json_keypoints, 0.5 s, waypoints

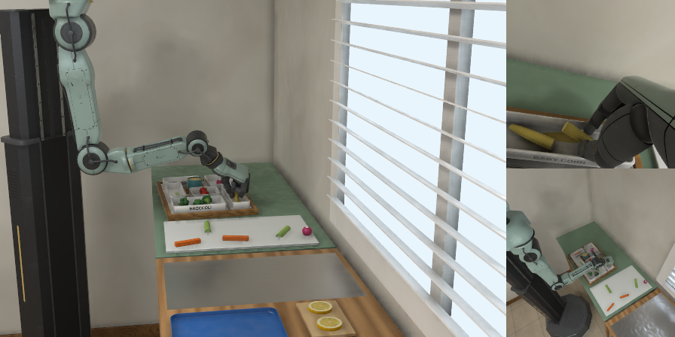R 418 392 55, -21 33 -92, 84 55 1, 3, tips 19 40 149, 22 70 151, 8 53 80, -13 49 71. Base. Camera 1802 -1480 743, -56 79 -25, 82 57 0
{"arm": {"points": [443.2, 352.3, 165.3, 408.5, 385.6, 54.8, 427.8, 398.2, 54.9], "thumb": [19.4, 39.8, 148.8], "index": [21.5, 70.4, 150.7], "middle": [8.2, 53.3, 80.3], "ring": [-13.3, 49.5, 71.4]}, "base": [0.0, 0.0, 0.000]}

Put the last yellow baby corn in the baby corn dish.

{"arm": {"points": [443.2, 352.3, 169.0, 405.8, 383.9, 58.5, 430.6, 400.0, 58.7], "thumb": [19.3, 33.7, 148.9], "index": [20.4, 76.5, 150.8], "middle": [8.2, 53.3, 80.1], "ring": [-13.3, 49.5, 71.3]}, "base": [-0.2, 0.0, 0.000]}
